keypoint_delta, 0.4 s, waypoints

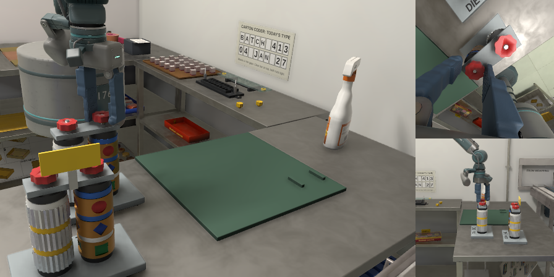R -211 282 721, 0 100 1, -93 0 36, 45. Camera 477, 3 41 91, 100 -7 0

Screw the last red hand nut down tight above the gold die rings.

R503500498479501512517501486
